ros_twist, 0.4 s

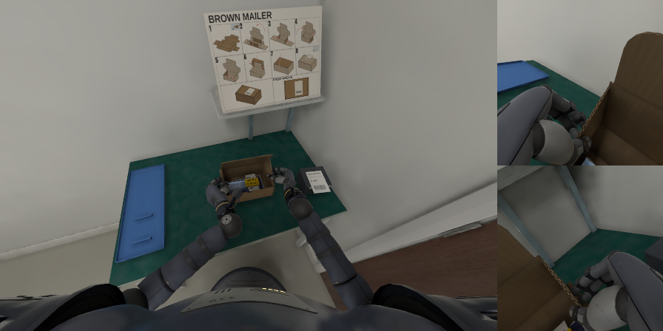R 546 -98 876, 57 70 -43, 78 -62 2, 8, tips 11 34 125, 21 59 127, 3 56 126, -12 52 121, -27 51 109. L 499 105 875, 82 -22 -53, -36 -92 -18, 4, tips 14 -38 124, 22 -60 127, 4 -53 125, -12 -47 121, -27 -50 109. Base. Head 0 52. Camera 124 0 1469, 62 0 -79, 0 -100 0

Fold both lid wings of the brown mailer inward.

right_twist: {linear: {x: 0.000, y: 0.000, z: 0.000}, angular: {x: 0.00, y: 0.00, z: 0.00}}
right_gripper: {position: 0.000}
right_thumb: {thumb_x: 0.006, thumb_y: 0.002, thumb_z: -0.001}
right_index: {index_x: -0.002, index_y: -0.002, index_z: 0.001}
right_middle: {middle_x: 0.000, middle_y: -0.004, middle_z: -0.002}
right_ring: {ring_x: 0.000, ring_y: 0.000, ring_z: 0.000}
right_little: {little_x: 0.000, little_y: 0.000, little_z: 0.000}
left_twist: {linear: {x: 0.000, y: 0.000, z: 0.000}, angular: {x: 0.00, y: 0.00, z: 0.00}}
left_gripper: {position: 0.003}
left_thumb: {thumb_x: 0.002, thumb_y: 0.027, thumb_z: 0.008}
left_index: {index_x: 0.003, index_y: -0.034, index_z: 0.010}
left_middle: {middle_x: -0.001, middle_y: -0.011, middle_z: 0.005}
left_ring: {ring_x: 0.000, ring_y: -0.003, ring_z: -0.001}
left_little: {little_x: 0.000, little_y: -0.003, little_z: 0.000}
cmd_vel: {linear: {x: 0.000, y: 0.000}, angular: {z: 0.000}}
head: {pan: 0.00, tilt: 0.00}
